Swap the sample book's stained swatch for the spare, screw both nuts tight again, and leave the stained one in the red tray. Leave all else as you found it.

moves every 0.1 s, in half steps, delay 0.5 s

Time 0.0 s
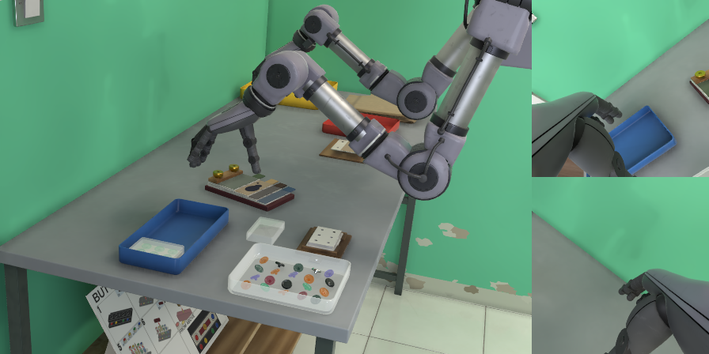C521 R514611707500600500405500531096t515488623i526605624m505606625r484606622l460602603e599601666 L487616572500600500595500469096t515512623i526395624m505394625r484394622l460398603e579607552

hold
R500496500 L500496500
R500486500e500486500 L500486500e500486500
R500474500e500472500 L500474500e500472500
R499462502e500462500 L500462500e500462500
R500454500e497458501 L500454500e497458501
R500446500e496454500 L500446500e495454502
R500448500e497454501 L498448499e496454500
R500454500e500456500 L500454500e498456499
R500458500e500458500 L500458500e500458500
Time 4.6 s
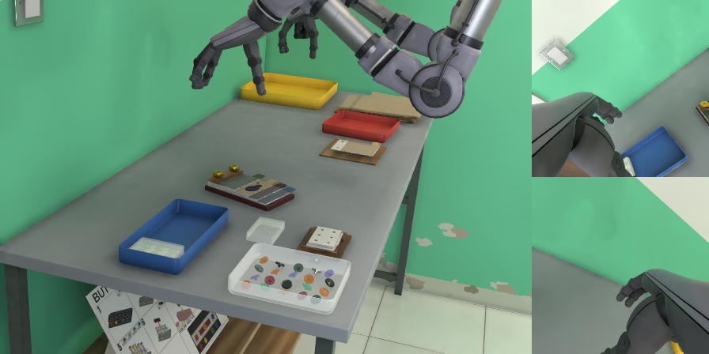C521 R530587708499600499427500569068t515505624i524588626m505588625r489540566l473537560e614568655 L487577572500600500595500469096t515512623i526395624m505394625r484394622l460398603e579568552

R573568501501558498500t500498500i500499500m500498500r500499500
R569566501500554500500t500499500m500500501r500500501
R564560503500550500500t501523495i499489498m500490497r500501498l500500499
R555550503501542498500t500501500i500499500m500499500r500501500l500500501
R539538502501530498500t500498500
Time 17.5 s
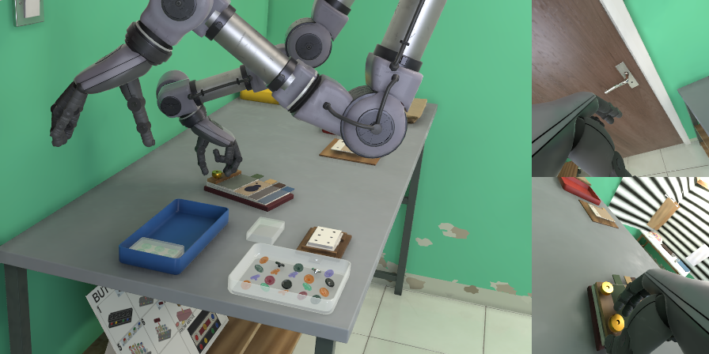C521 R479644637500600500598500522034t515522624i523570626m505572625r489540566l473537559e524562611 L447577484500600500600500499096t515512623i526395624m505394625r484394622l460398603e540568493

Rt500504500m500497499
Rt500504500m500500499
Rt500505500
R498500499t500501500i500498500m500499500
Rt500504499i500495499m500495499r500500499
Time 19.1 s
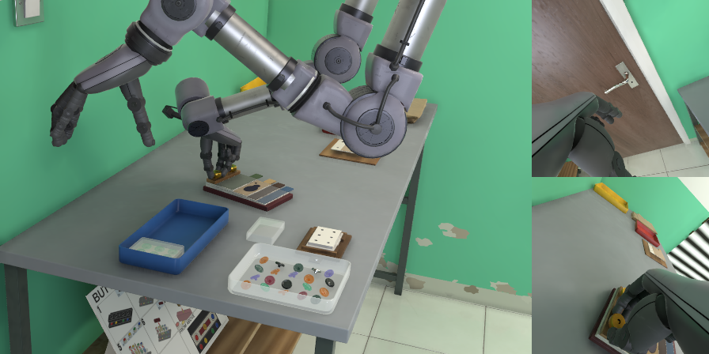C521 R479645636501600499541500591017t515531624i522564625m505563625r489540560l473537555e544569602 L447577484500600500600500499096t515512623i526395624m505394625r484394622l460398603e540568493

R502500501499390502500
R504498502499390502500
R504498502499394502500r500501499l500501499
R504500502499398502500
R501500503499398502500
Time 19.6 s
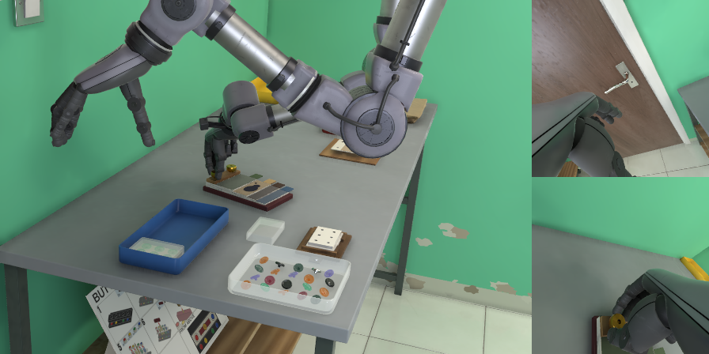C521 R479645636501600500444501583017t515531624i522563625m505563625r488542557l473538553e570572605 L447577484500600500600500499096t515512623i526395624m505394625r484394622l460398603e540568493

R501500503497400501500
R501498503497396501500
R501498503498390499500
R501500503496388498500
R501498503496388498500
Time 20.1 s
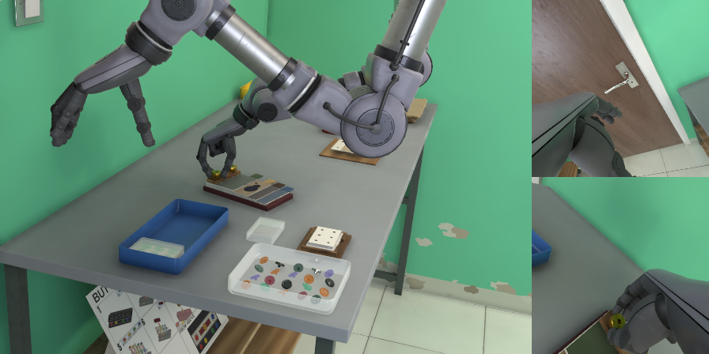C521 R480645636501600501400501503017t515531624i522563625m505563625r488543556l472539551e578570621 L447577484500600500600500499096t515512623i526395624m505394625r484394622l460398603e540568493

R501498503496386498500
R501500503496388498500
R501498503496384498500
R501498503498388499500
R501498503499386497500
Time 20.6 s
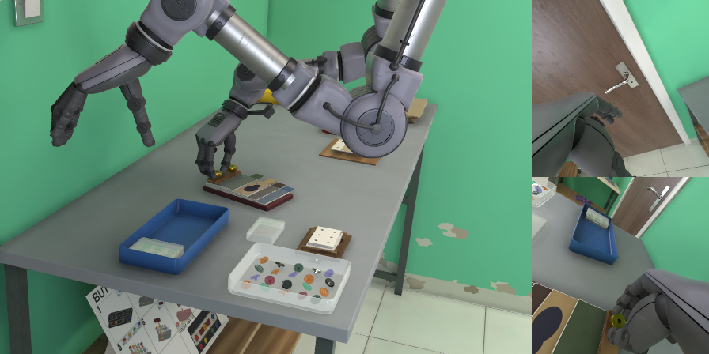C521 R480645636500600501443501418017t515531624i522563625m505563625r488543556l472539551e564567640 L447577484500600500600500499096t515512623i526395624m505394625r484394622l460398603e540569493

R500498500501386498500
R500498500501384498500
R500498500501386498500
R500498500502408496500
R501498498502450496500
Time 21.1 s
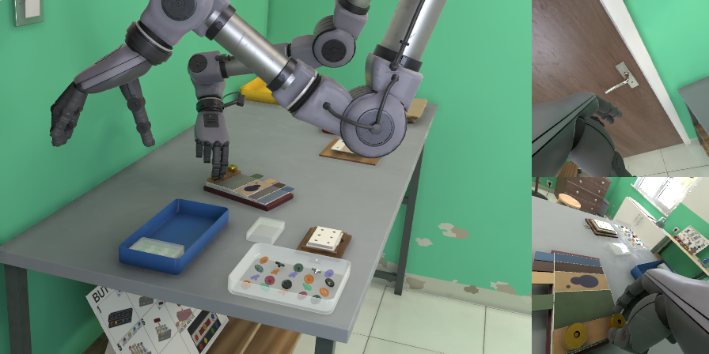C521 R480645637499600500539500408017t515531624i522563625m505563625r488543556l472539551e535563634 L447577484500600500600500499096t515512623i526395624m505394625r484394622l460398603e540569493

hold
hold
hold
R500498500500498500500
Rt502512496i500495498m500495498l500501499
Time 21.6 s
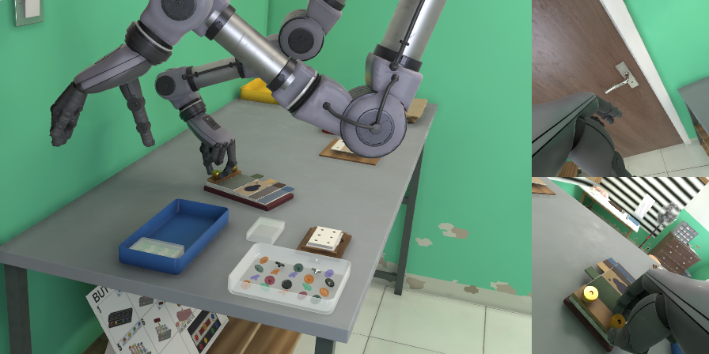C521 R480644637500600499595500467017t515531624i522563625m505563625r488543556l472539551e521559620 L447577484500600500600500499096t515512623i526395624m505394625r484394622l460398603e540569493

R500498500500502500500t501504499i500498499m500498499l500501500
R499498502500506500500t500499500i500501500m500501500l500499500
R499498502500516500500l500499501
R500496500500532500500t500499500i500501500m500501500
R502498501500564500500i500501500
R502500501500592500500t500497500i500502500m500502500
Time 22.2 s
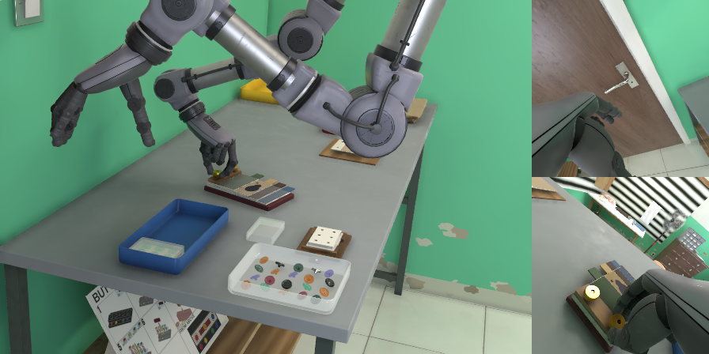C521 R480644637500600500595500469017t515531624i522563625m505563625r488543556l472540551e521559620 L447577484500600500600500499096t515512623i526395624m505394625r484394622l460398603e540568493

R501500503500606500500t500494500i501506500m500506500r500499502l500500502
R500500500499610502500t500493500i501506500m500507500r500499505l500499504
R501500498499610502500r500499505l500499505
R503500499497610501500t500498500r500499505l500499505
R501500498497610501500r500499505l500499504
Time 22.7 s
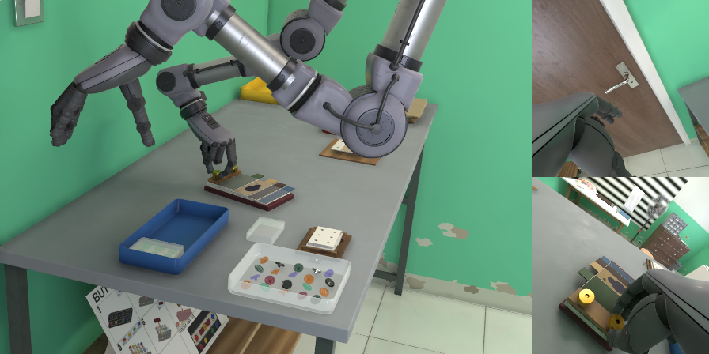C521 R480644637500600500578500438022t515528624i522566626m505565625r488543556l472539552e526561627 L447577484500600500600500499096t515512623i526395624m505394625r484394622l460398603e540568493

R501500498499608502500r500499505
R502500496499610502500r500499504
R501500498500612504500
R499500497500612504500
R499500497501610503500
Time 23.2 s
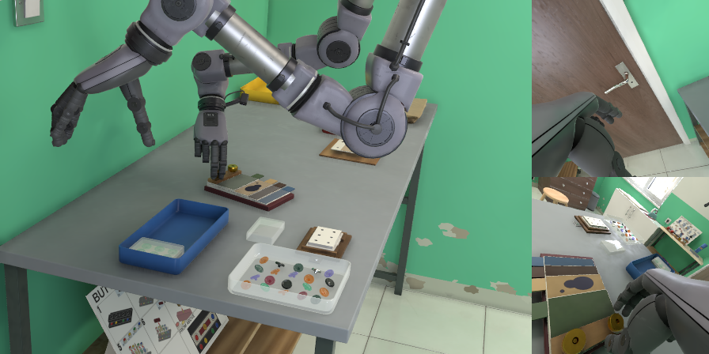C521 R480644637501600501491501400035t515522624i523572626m505572625r488541561l473538557e552566641 L447577484500600500600500499096t515512623i526395624m505394625r484394622l460398603e540568493

R499500497501606503500
R499500497503602504500
R499500497504600502500
R497500496504598500500
R496500498504602502500
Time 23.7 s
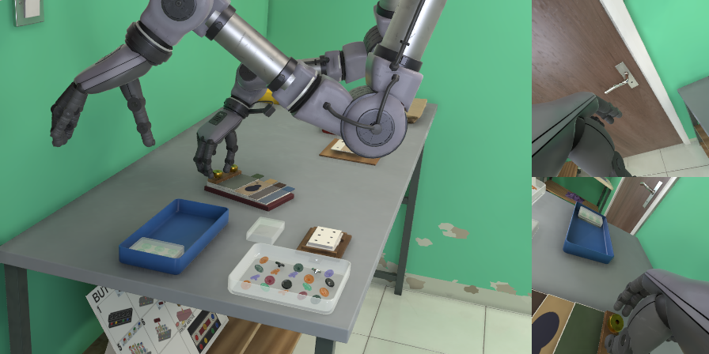C521 R480644637502600499412501453035t515522624i523572626m505572625r489540566l473537559e575568633 L447577484500600500600500499096t515512623i526395624m505394625r484394622l460398603e540568493

R496500498504606502500
R496500498503608499500
R496500498503610499500
R497500501503610499500
R499500502503608499500
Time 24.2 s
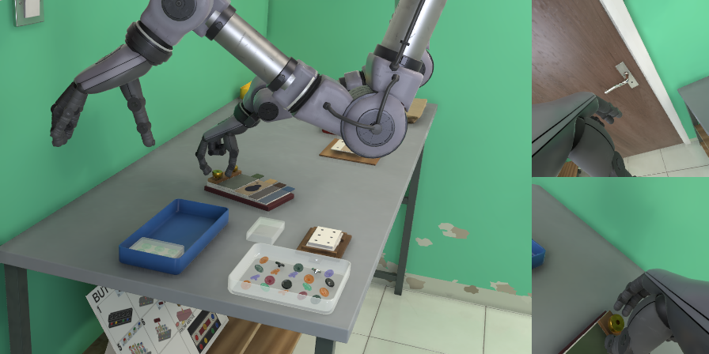C521 R480644636501600499410502543035t515522624i523572626m505572625r489540566l473537559e577571612 L447577484500600500600500499096t515512623i526395624m505394625r484394622l460398603e540568493

R497498501504610497500
R498498499502612496500
R497498501501610498500
R499498502501610498500
R500498500500610496500
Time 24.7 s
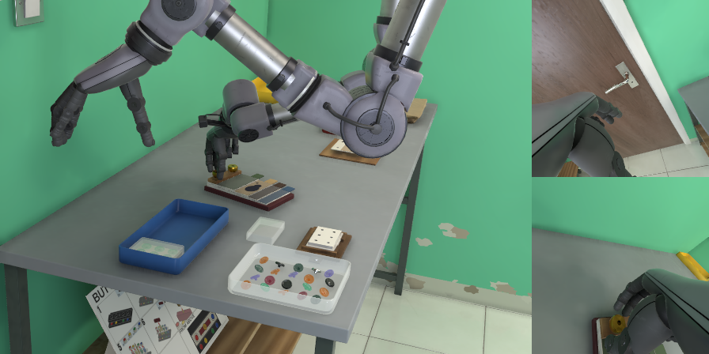C521 R480644636500600499486501599035t515522624i523572626m505572625r489540566l473537559e559571602 L447577484500600500600500499096t515512623i526395624m505394625r484394622l460398603e540569493

R500498500500610496500
R499496502499586497500
R502498501499544497500
R503500499
hold
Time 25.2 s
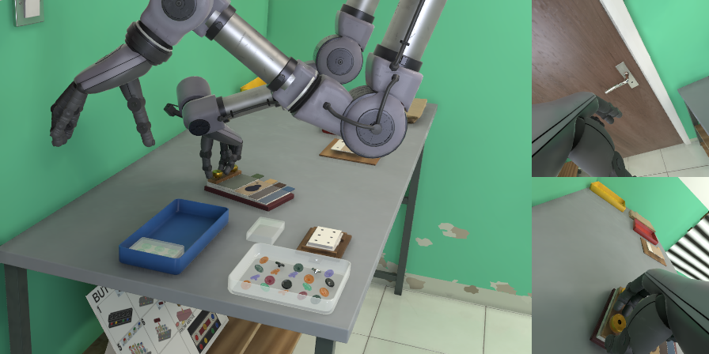C521 R479644637499600500576501566035t515522624i523572626m505572625r489540566l473537559e532565606 L447577484500600500600500499096t515512623i526395624m505394625r484394622l460398603e540569493

hold
hold
R500502500t500502500i500498500m500498500
R500506500499500502500t500505500i499494500m500495500
Rt500505500m500495500
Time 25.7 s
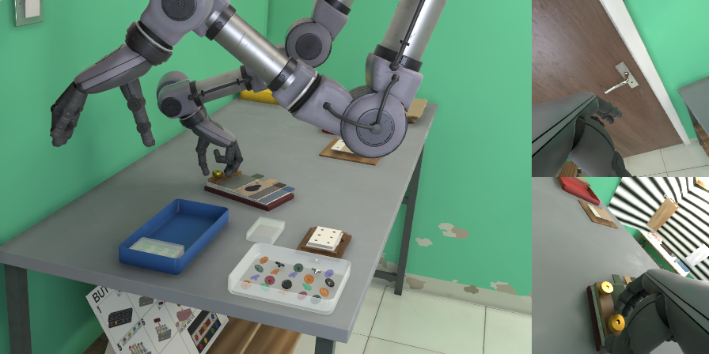C521 R480644637500600500598499522035t515522624i523572626m505572625r489540566l473537559e524562611 L447577484500600500600500499096t515512623i526395624m505394625r484394622l460398603e540568493

Rt500505500i499494500m500495500
Rt500505500i499494500m500495500
Rt500504500i499494500m500495500
Rt500504500i500499500m500494500
Rt500501500i500497499m500499500
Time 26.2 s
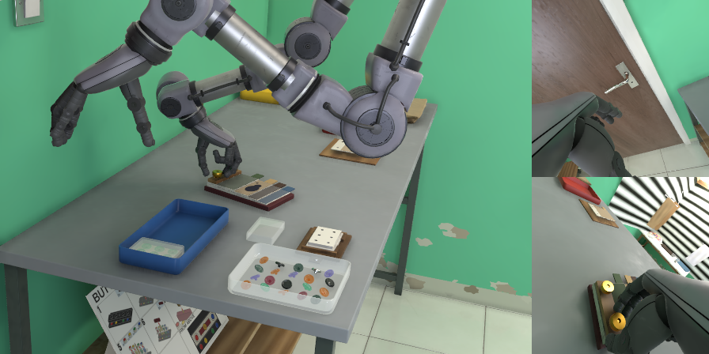C521 R479645637500600500598500522027t515526624i522567626m505568625r489540566l473537559e524562611 L447577484500600500600500499096t515512623i526395624m505394625r484394622l460398603e540568493

Rt501506498i500494498m500497498r500500499
Rt501511497i499491498m500495497r500500497l500500498
Rt501512496m500494497
R498498499500492500500i499492498r500500497l500500497
R498500499500454500500r500500497
R498500499500412500500i499491497l500500498
R501500498500390500500t501512497m500494498r500500497l500500498
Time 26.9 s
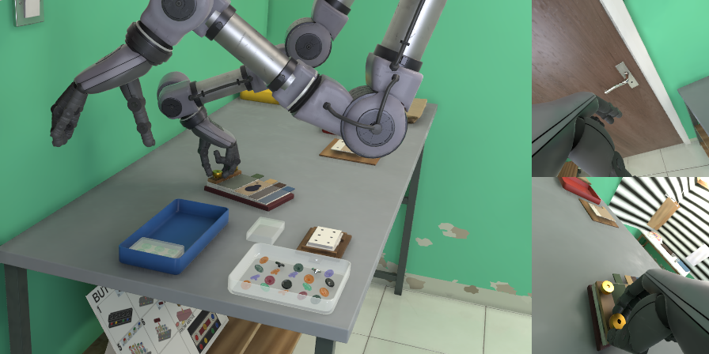C521 R480645637500600500598500522018t515530624i522563626m505564625r489540565l473537559e524562611 L447577484500600500600500499096t515512623i526395624m505394625r484394622l460398603e540568493

R503500499502388501500t501513496r500500497l500500498
R502500501502388501500l500501498
R502500501502386501500r500501497l500501498
R503498499501386503500
R503498499501386503500
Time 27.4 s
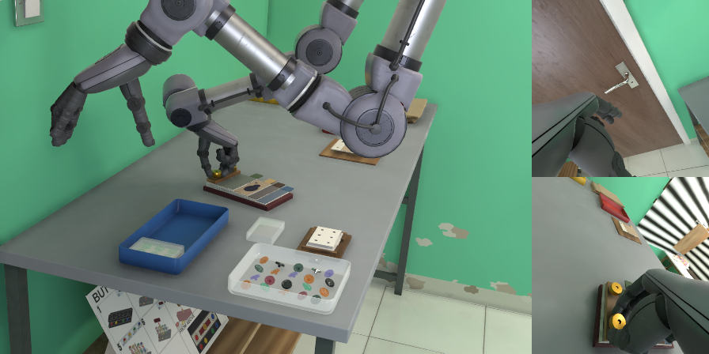C521 R479645636500600499574501568017t515530624i522563626m505563625r489540561l473537555e534566605 L447577484500600500600500499096t515512623i526395624m505394625r484394622l460398603e540568493

R504500502502388501500r500501499l500501498
R504498502501388503500
R504498502499390502500
R504498502499390502500
R501498503499396502500
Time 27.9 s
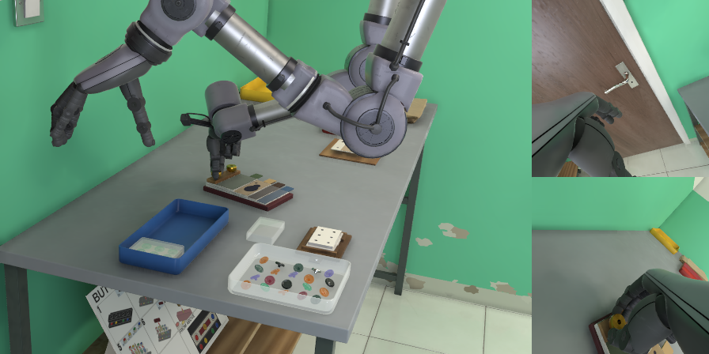C521 R479645636501600499481501598017t515530624i522562626m505562625r488541557l473538553e561571602 L447577484500600500600500499096t515512623i526395624m505394625r484394622l460398603e540568493

R501498503499400502500
R501498503499402502500
R501498503499400502500
R501498503497396501500
R501498503498388499500
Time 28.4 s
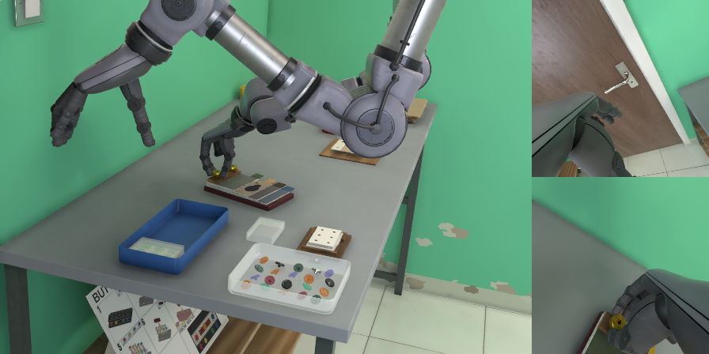C521 R480645636501600500407501537017t515530624i522562626m505562625r488542556l472539551e578571614 L447577484500600500600500499096t515512623i526395624m505394625r484394622l460398603e540568493

R501498503498388499500
R501498503498386499500
R501498503496388498500
R500498504496386498500
R500498504498386499500
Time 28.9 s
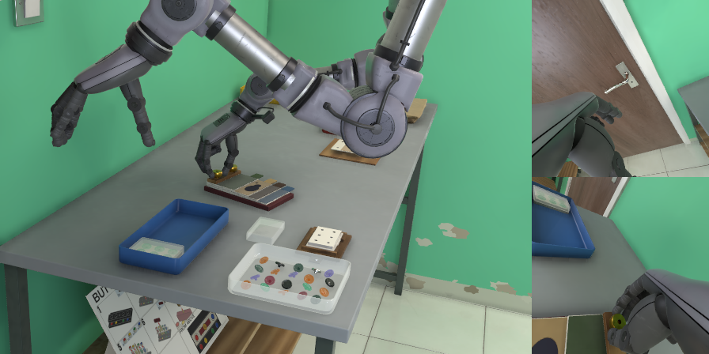C521 R480645636500600501414501448017t515530624i522563626m505562625r488542556l472539551e573568635 L447577484500600500600500499096t515512623i526395624m505394625r484394622l460398603e540568493

R499498502499388497500
R500498500499384497500
R500498500499384497500
R500498500501386498500
R500498500501388498500
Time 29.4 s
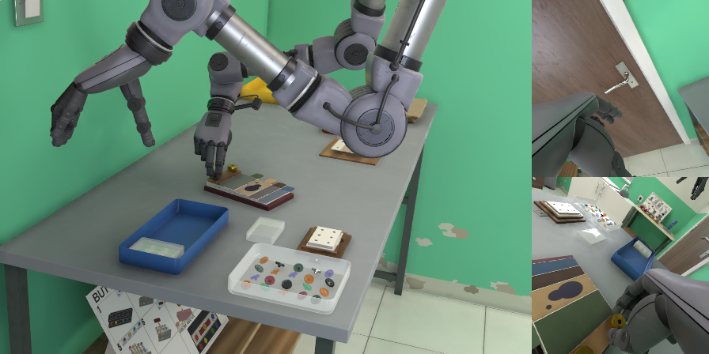C521 R480645637499600500499500400017t515530624i522563626m505563625r488542556l472539551e548565639 L447577484500600500600500499096t515512623i526395624m505394625r484394622l460398603e540569493

R500498500501406498500
R500498500502450496500
R502498501504484497500
hold
hold
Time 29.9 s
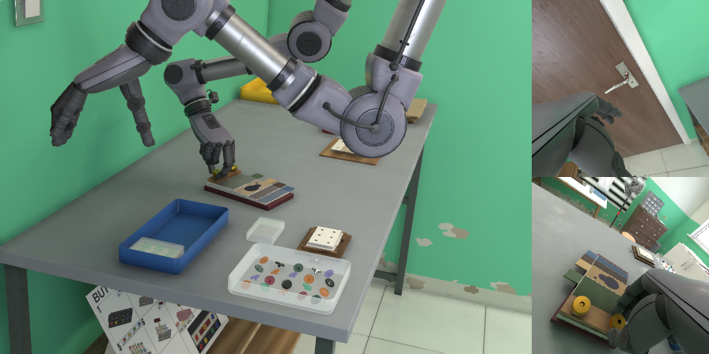C521 R480644637499600499585500448017t515530624i522563626m505563625r488542556l472539551e524560624 L447577484500600500600500499096t515512623i526395624m505394625r484394622l460398603e540569493

R500498500500502500500t501508498i500495499m500497499l500501500
R500496500500506500500t500501500i500499500m500499500l500501500
R500496500500518500500t500499500i500501500m500501500l500499500
R500498500500536500500l500499500
R499498502500566500500t500499500i500501500m500501500
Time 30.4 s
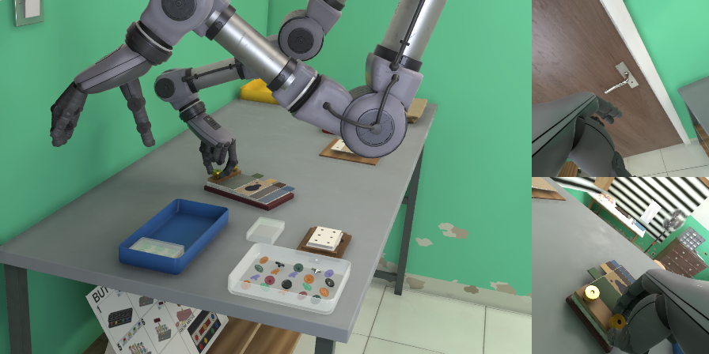C521 R480644637500600500595500468017t515530624i522563626m505563625r488542556l472539551e521560620 L447577484500600500600500499096t515512623i526395624m505394625r484394622l460398603e540568493

R501500503500592500500i500501500m500501500
R501500503499606502500t500496500i500504500m500505500
R500500500499610502500t500493500i501509499m500508499r500499504l500499504
R501500498497608501500t501495500i501509499m500508499r500499505l500499505
R501500498497608501500i500504500m500504500r500499505l500500506
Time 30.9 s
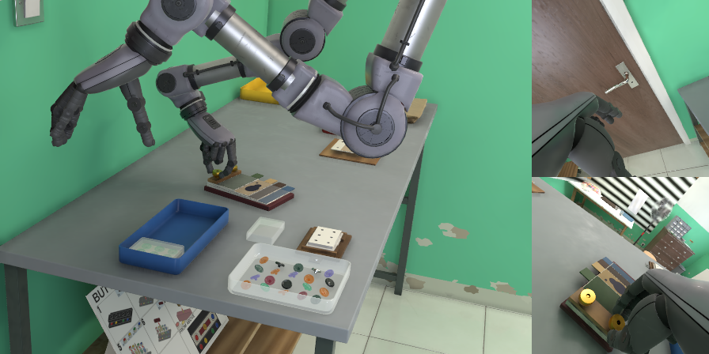C521 R480644637500600500582500443021t514528624i522565626m505564626r488542556l473539551e524560625 L447577484500600500600500499096t515512623i526395624m505394625r484394622l460398603e540568493

R503500499497612501500r500499506l500500505
R501500498499612502500t500499500m500499500r500499505
R502500496498610504500m500499500
R500500496498612504500
R501500498501612503500
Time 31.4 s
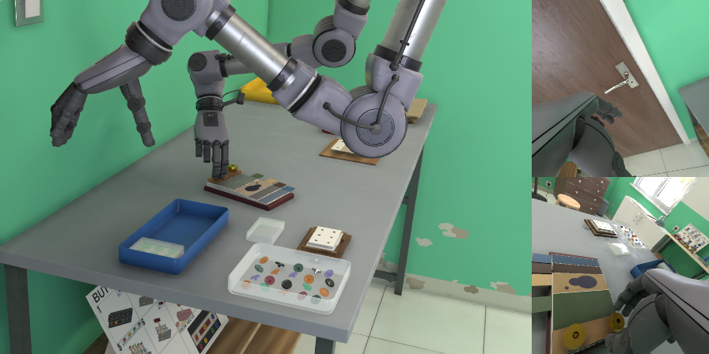C521 R480644637501600501499501400036t515522624i523574625m505573625r489541561l473538556e547565639 L447577484500600500600500499096t515512623i526395624m505394625r484394622l460398603e540568493

R498500499501610503500
R499500497501606503500
R499500497503602504500
R497498496504600502500
R497500496502598501500
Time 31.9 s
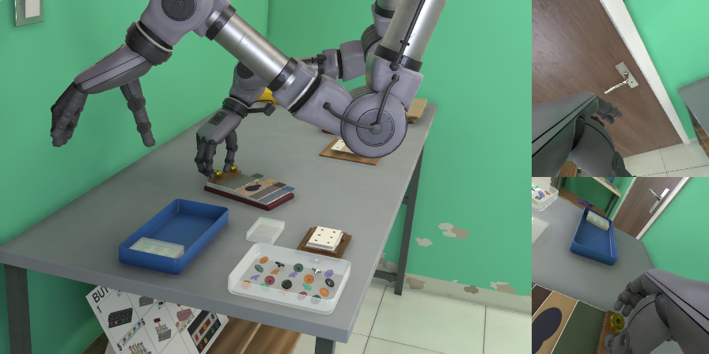C521 R480644637502600500415501447036t515522624i523572626m505572625r489540566l473538559e573568637 L447577484500600500600500499096t515512623i526395624m505394625r484394622l460398603e540568493

R496500498502602501500
R496500498504604500500
R496500498504608500500
R496500500503610499500
R497498501503610499500
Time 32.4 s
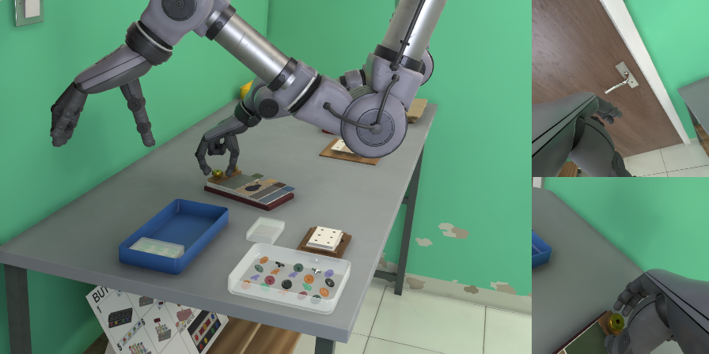C521 R480644637501600498407501537036t515522624i523572626m505572625r489540566l473538559e579571615 L447577484500600500600500499096t515512623i526395624m505394625r484394622l460398603e540568493

R497498501503610499500
R498500499501612498500
R497500501500610496500
R499498502500608496500
R499496502502608496500
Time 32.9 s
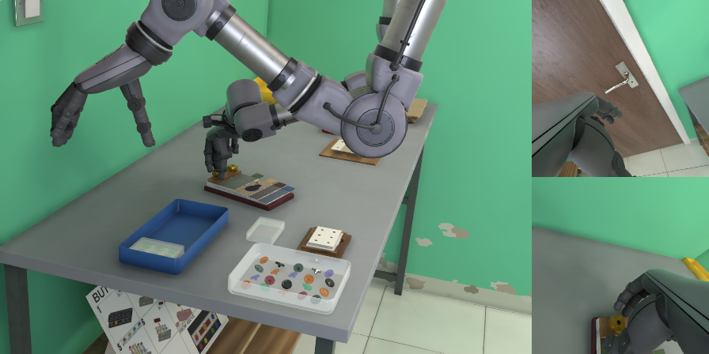C521 R479644637499600499478501598036t515522624i523572626m505572625r489540566l473538559e563572603 L447577484500600500600500499096t515512623i526395624m505394625r484394622l460398603e540569493

R500498500499610497500
R500498500499612497500
R502496501499584497500
R500496500499540497500
R503500499
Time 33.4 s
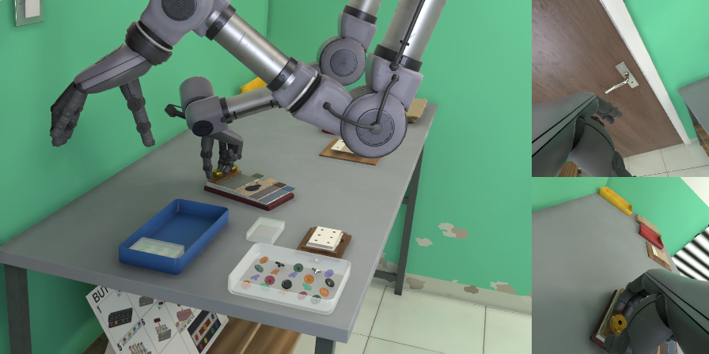C521 R479644637499600500570501572036t515522624i523572626m505572625r489540566l473538559e537567605 L447577484500600500600500499096t515512623i526395624m505394625r484394622l460398603e540569493

hold
hold
hold
R498502499t500502500i500496499m500498500
R499504497t500505500i499493499m500495500
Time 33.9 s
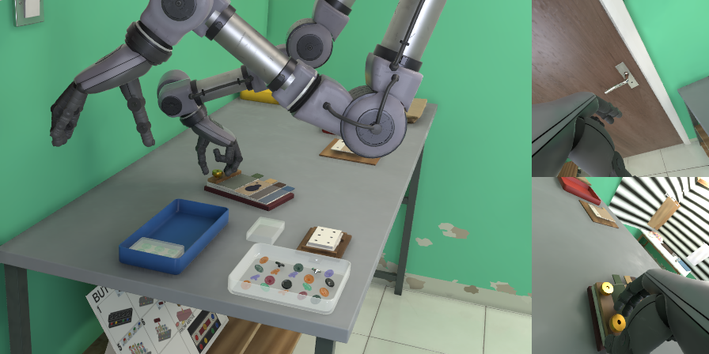C521 R480644637500600500598500521036t515522624i523572626m505572625r489540566l473538559e525562612 L447577484500600500600500499096t515512623i526395624m505394625r484394622l460398603e540569493

hold
Rt500504500m500495500
Rt500504500i500497500m500495500
Rt500504500i500496500m500495500
Rt500504500i500501500m500495500
Rt500504500i500502500m500500499
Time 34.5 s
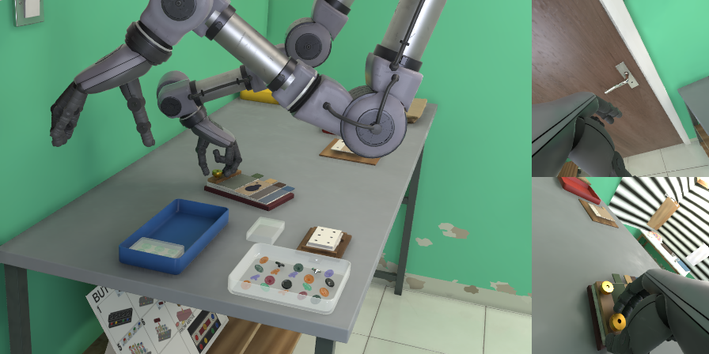C521 R479644637500600500598500522027t515525624i522567625m505568625r489540566l473538559e524562611 L447577484500600500600500499096t515512623i526395624m505394625r484394622l460398603e540568493

Rt500502500i500499500m500498499
Rt500506498i500495499m500496498r500500499l500500499
Rt500504498r500500497l500500497
R500500500500492500500t500506498m500494498
R498500499500454500500t501507498i500496499r500500497
R498500499500414500500t501509498i500496499r500500497l500500498
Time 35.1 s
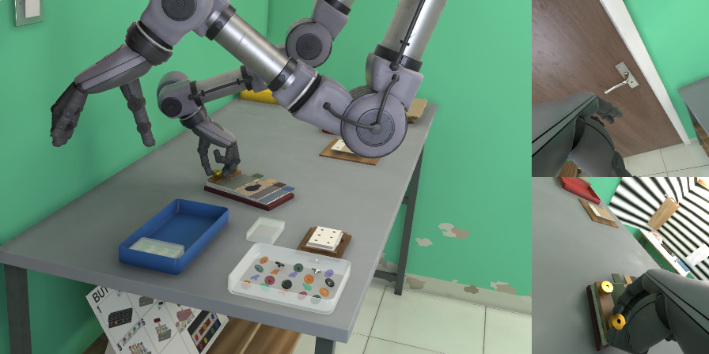C521 R479644637500600500598500522020t515530625i522566625m505565625r489540566l473538559e524562611 L447577484500600500600500499096t515512623i526395624m505394625r484394622l460398603e540568493

R501500498500392500500i500495499l500500498
R501500498500388500500t500511497m500494498r500500497l500500498
R503500499502386501500t500512497i500494499r500501497l500501498
R502500501502388501500t500512496l500501498
R503500499502386501500r500501498l500501498
R503500499501386503500m500493497r500501498l500501498
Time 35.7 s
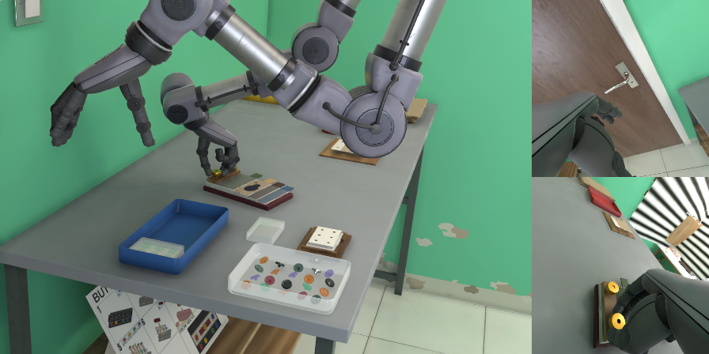C521 R479644637500600499581501559018t516531624i522564625m505563625r489540561l473538555e534566605 L447577484500600500600500499096t515512623i526395624m505394625r484394622l460398603e540568493

R502500501499386502500
R502500501499384502500
R503500499499388502500i500494498m500494498r500501499l500501499
R504500500499392502500
R504500502499396502500
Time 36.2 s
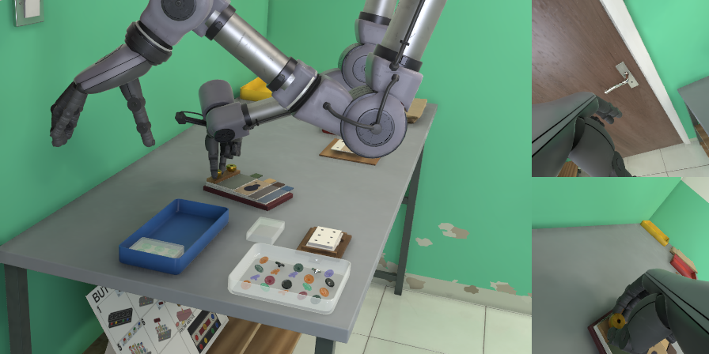C521 R479644636501600500492501600017t516531624i522564625m505563625r488541558l473539552e561571602 L447577484500600500600500499096t515512623i526395624m505394625r484394622l460398603e540568493

R504498502499398502500
R502498501499402502500
R502500501497400501500
R504500502497396501500
R504498502496388498500
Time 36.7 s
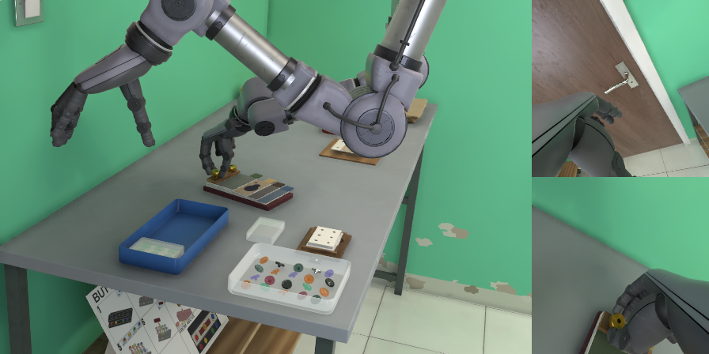C521 R480644636501600500411501546017t515531624i522564625m505563625r488543556l472540550e578571614 L447577484500600500600500499096t515512623i526395624m505394625r484394622l460398603e540568493

R504500502496388498500
R501498503496386498500
R501498503498386499500
R501498503498384499500
R501500503496386498500
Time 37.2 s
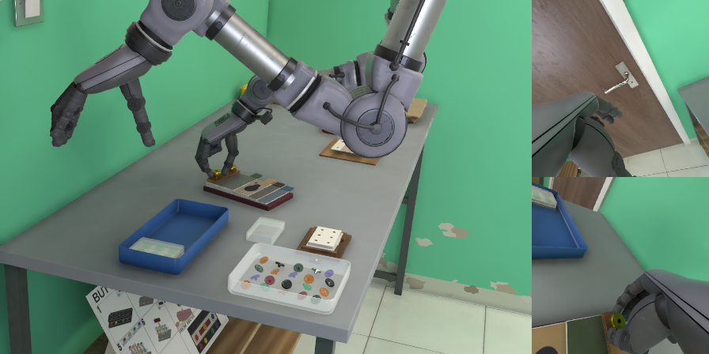C521 R480644637500600501409501458017t515531624i522564625m505563625r488543556l472541550e574568635 L447577484500600500600500499096t515512623i526395624m505394625r484394622l460398603e540568493

R501500503497384496500
R501498503499386497500
R502498501501386498500
R502498501501386498500
R500498500502388496500
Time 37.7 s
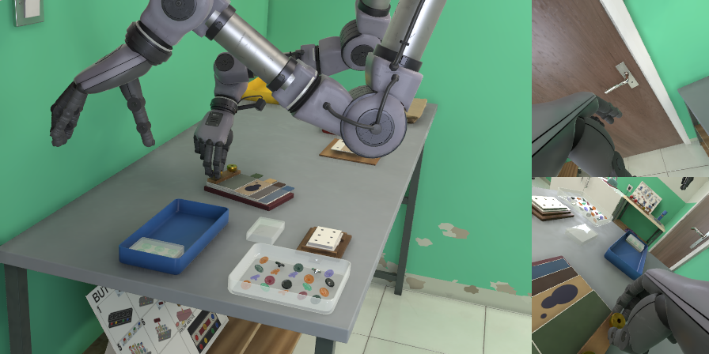C521 R480644637499600501490501401017t515531624i522564625m505563625r488543556l472541550e548565639 L447577484500600500600500499096t515512623i526395624m505394625r484394622l460398603e540569493

R500498500502404496500
R501498498502448496500
hold
R501498503503498499500
hold
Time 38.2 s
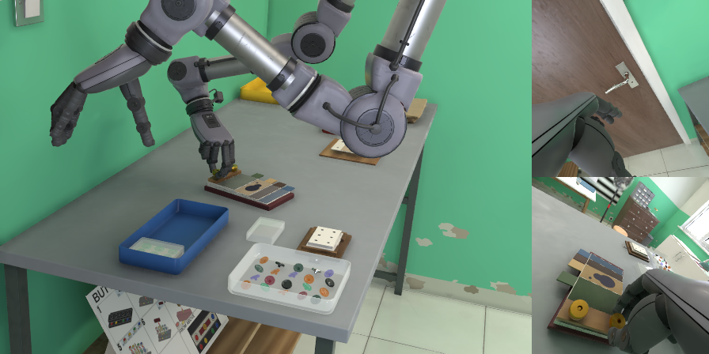C521 R480644637499600499579500439017t515531624i522564625m505563625r488543556l472541550e524560624 L447577484500600500600500499096t515512623i526395624m505394625r484394622l460398603e540569493

hold
R500498500500502500500t500506498i500496499m500496498
R500498500500506500500t500501500i500499500m500499500
R500498500500518500500t500499500i500501500m500501500
R499498502500536500500
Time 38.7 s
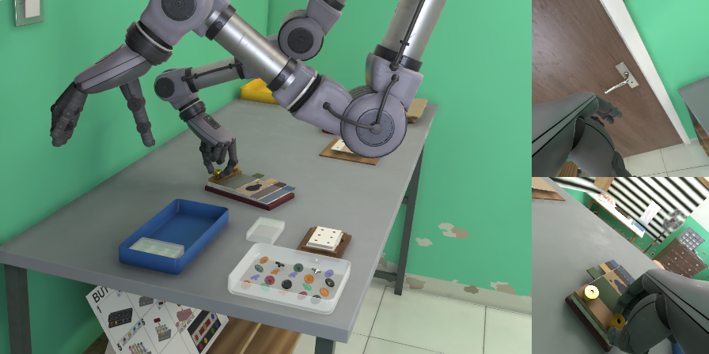C521 R480644637500600500595500468017t515531624i522564625m505563625r488543556l472541550e521560620 L447577484500600500600500499096t515512623i526395624m505394625r484394622l460398603e540568493

R501500503500566500500t500500499i500501500m500501500
R502500501500594500500t500499500i500501500m500501500
R502500501500606500500t500496500i500505500m500505500
R502500501499608502500t500493501i501507500m500508499r500498504l500498504
R503500499499612502500i500505500r500497506l501497505
